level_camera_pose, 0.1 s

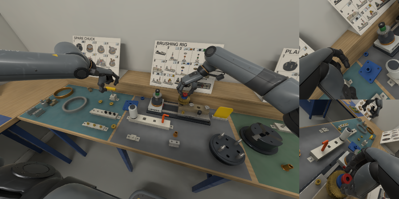R 212 371 465, 0 100 0, -100 0 6, 27, tips 17 24 124, 25 68 125, 6 66 124, -13 40 66. L -211 311 438, -1 100 0, -43 0 -90, 29, tips 17 -15 108, 27 -77 109, 6 -44 75, -13 -40 67. Base. Head 15 42. Camera 1399, 0 67 74, 100 0 0
R553593366500600500400500506027t500500500i500500500m500500500r500500500 L447578360499600500457500410029t500500500i500500500m500500500r500500500 B500500500 E500500

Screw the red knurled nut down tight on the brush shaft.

R553593366500600499400500504022t500499500i500495500m500498500r500501499 L447578359499600500457500410030i499499500
